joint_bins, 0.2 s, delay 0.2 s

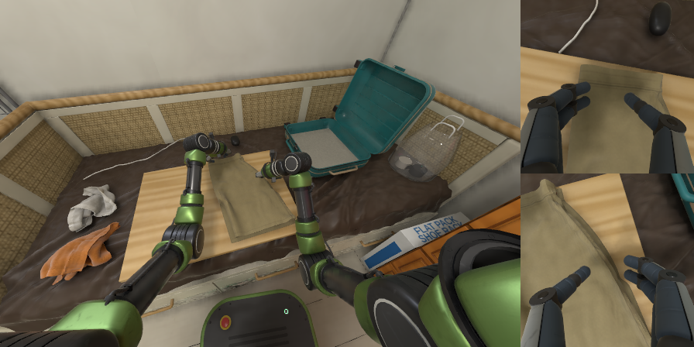R joints -4 17 115 37 -95 100, 625 -124 118, 53 -1 -85, -3 -100 0, 47, tips 0 -33 146, 12 32 147, -12 31 147. L joints -6 38 79 30 -77 101, 789 110 112, 50 10 -86, 22 -98 1, 48, tips 0 33 145, 12 -32 146, -12 -32 146. Torso joints 238. Base. Head -8 48. Camera 112 -11 720, 66 -9 -75, -14 -99 0

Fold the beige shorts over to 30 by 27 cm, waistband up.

122 144 100 124 140 128 97 128 128 128 128 128 128 128 128 128 131 132 120 133 127 126 97 128 128 128 128 128 128 128 128 128 128 128 128 128 128 128
